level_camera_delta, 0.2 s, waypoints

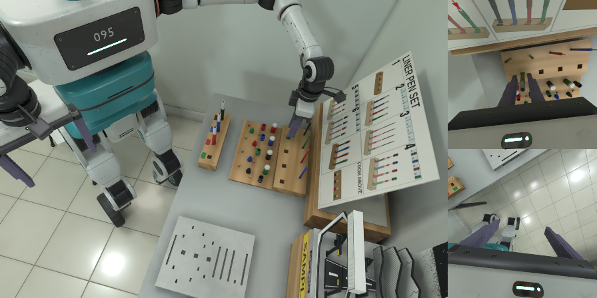R -318 555 319, 0 100 0, -75 0 -66, 128. L 287 740 587, 0 100 0, -23 0 -97, 28. Base. Camera 817, 6 83 56, 100 -7 0

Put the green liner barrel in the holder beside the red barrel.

R500500500 L499500500500500500472 B500500500
